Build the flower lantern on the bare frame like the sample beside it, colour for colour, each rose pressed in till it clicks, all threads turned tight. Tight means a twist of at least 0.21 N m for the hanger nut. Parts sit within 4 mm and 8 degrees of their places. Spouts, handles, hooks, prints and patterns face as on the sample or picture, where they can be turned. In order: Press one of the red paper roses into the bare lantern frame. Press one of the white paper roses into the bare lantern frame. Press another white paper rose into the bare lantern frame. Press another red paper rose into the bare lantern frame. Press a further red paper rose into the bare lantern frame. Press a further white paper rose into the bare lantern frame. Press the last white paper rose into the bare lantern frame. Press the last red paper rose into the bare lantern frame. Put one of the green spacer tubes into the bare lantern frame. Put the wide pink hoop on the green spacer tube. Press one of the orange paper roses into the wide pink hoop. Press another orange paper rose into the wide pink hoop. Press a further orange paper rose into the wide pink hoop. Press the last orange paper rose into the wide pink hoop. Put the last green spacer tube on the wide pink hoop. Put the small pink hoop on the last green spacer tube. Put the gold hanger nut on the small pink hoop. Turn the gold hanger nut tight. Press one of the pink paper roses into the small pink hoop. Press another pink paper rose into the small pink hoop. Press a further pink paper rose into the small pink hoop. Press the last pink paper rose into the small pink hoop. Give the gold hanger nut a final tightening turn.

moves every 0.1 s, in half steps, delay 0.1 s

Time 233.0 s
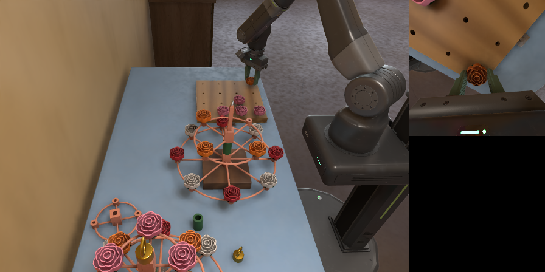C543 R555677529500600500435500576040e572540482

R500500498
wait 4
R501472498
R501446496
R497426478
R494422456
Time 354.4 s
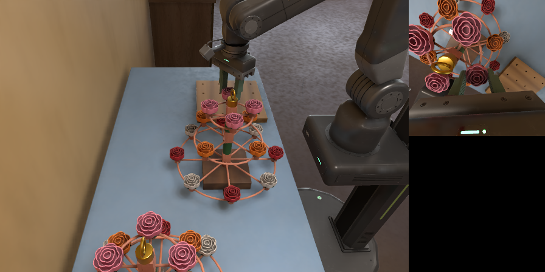C543 R519621421500600500435500576042e595510418

R500504500500500500510
R500502500
R500500500
hold
R502494500500500500511
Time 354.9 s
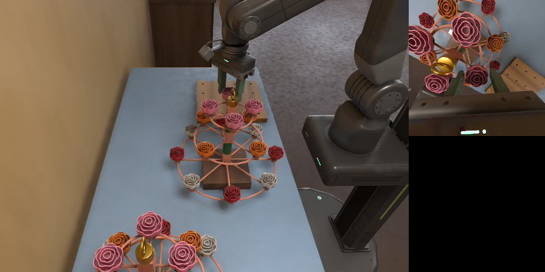C543 R519621421500600500435500576052e596510418

R502474500
R503450503
R504430518
R509420537
R511424557
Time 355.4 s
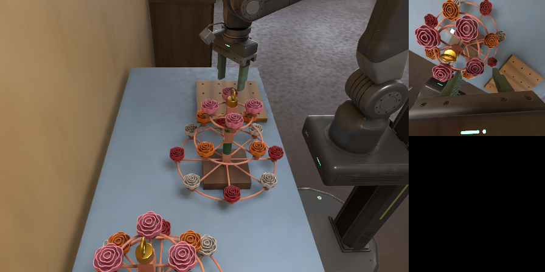C543 R520609423500600500435500576063e601509419

R515434572
R515444581
R515456581
R511480563
R508502541
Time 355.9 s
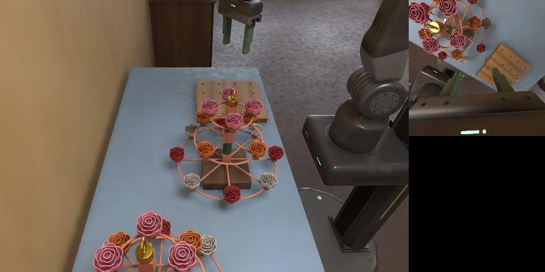C543 R523594443500600499435500576063e609508423

R505508519
hold
hold
hold
hold
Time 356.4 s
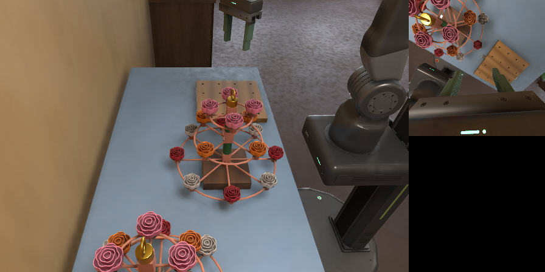C543 R524595447500600500435500576063e609508423

R498500476500496500476
R496502450500494500500
R492502424500490500500
R491504410500488500500
R491506401500486500500
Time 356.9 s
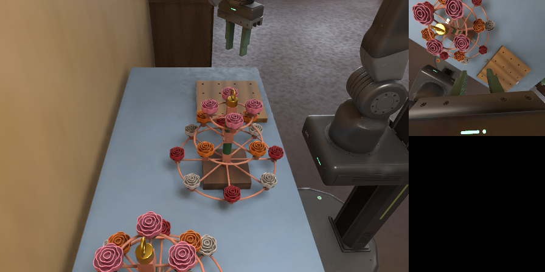C543 R522596435500600500430500572039e609508422

R491510399500486500500
R492514403500486500500
R491520412500486500500
R493526436498488500500
R497528462498492500500
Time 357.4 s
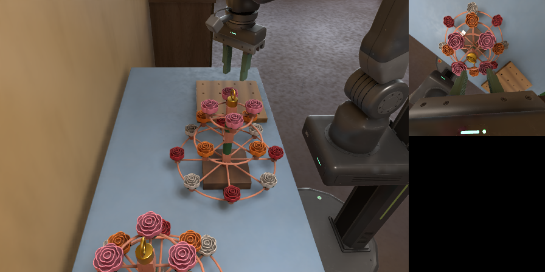C543 R520599410500600501422499562039e607508418

R500518484
hold
hold
hold
hold
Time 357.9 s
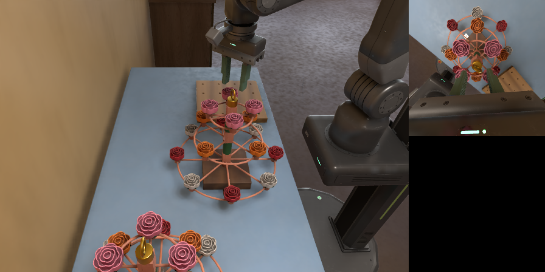C543 R520603406500600500420500561039e604509417

R500518500
R500536500
R500546500
R502548501
R502544501
R502536501
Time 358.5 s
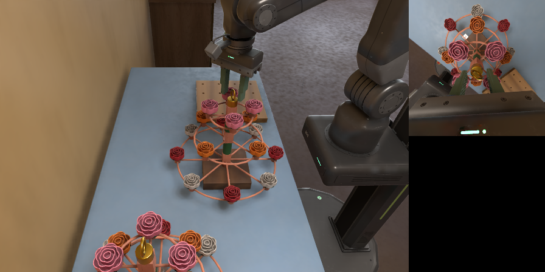C543 R520612406500600500420500561039e601509416

R502520501
hold
hold
R500498500498500500479
hold
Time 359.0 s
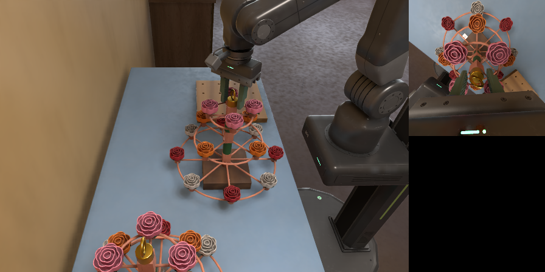C543 R520617406500600500420500561039e598510415

R500498500500500500500
hold
hold
hold
R500498502500506500500
R500500502500512502500
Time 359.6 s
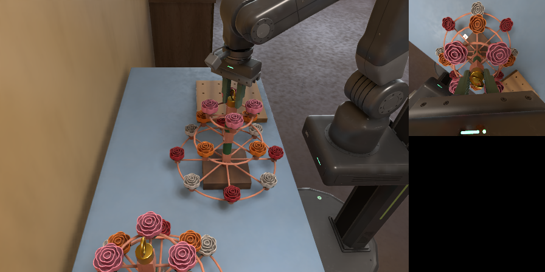C543 R520617406500600500421500561027e598510415

R500500502500516502500
R500500500500516500500
R500500500500512500500
R500500500500510500500
R500500500500508500500
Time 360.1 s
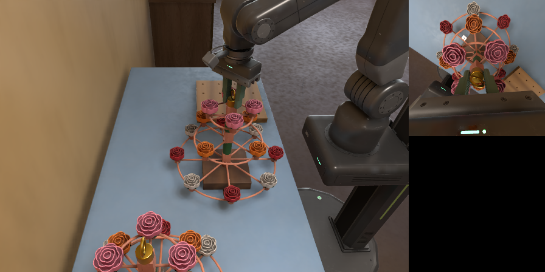C543 R520617406500600500427500568027e598510415

R500500500500506500500
R500500502500508500500
R500500502500508500500
R500500502500508500500
hold
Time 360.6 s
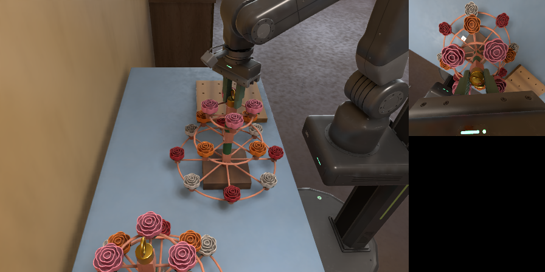C543 R520617406500600500430500571027e598510415

R500500500500506500500
R500500500500506500500
R500500500500508500500
hold
R500500500500506500500
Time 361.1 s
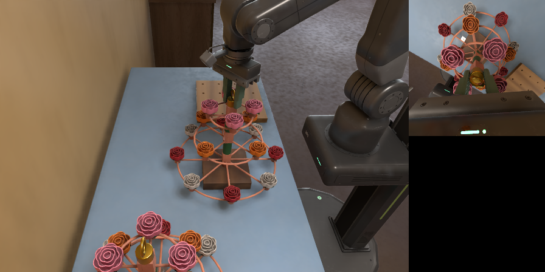C543 R520617406500600500433500574027e598510415

R500500500500506500500
R500500502500506502500
R500500502500506502500
R500500500500506500500
R500500500500506500500
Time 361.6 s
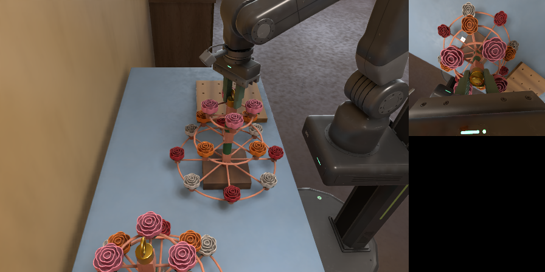C543 R520617406500600500435500576027e598510415

R500500500500506500500
hold
hold
R500500502500500500516
R500496502500498500537
R500476502
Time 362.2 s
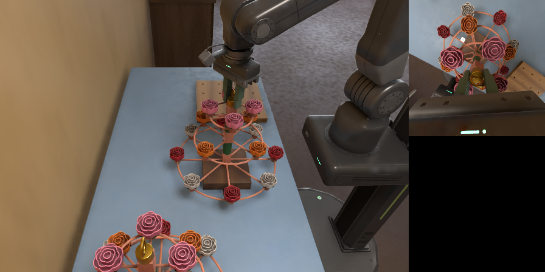C543 R520617406500600500436500577027e598510415

R500450502
R502428500
R502414500
R502408500
R502414501
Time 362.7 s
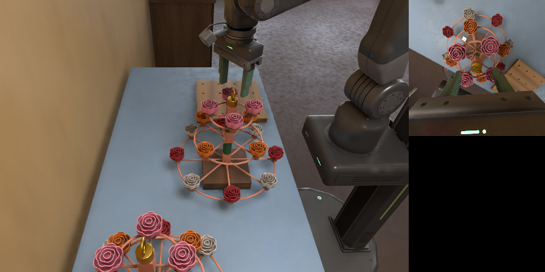C543 R520603406500600500435500576064e604509417

R500446502
R500478500
hold
hold
hold
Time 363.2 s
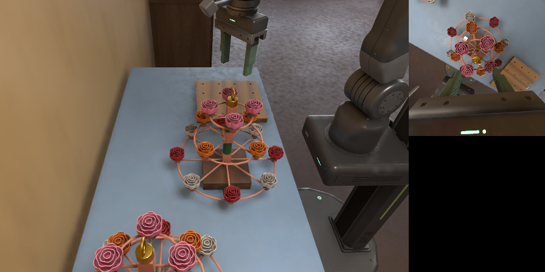C543 R519590406500600500435500576064e608508418

hold
hold
hold
hold
hold
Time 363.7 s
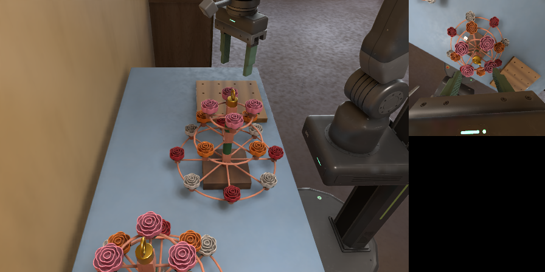C543 R520590406500600500435500576064e608508418

hold
hold
hold
hold
hold
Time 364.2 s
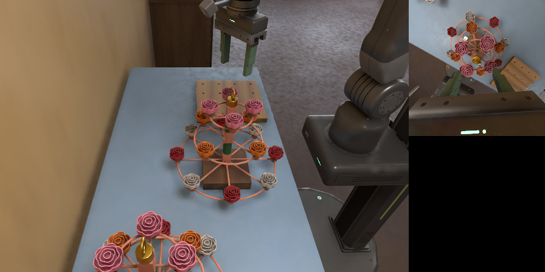C543 R520590406500600500435500576064e608508418

done
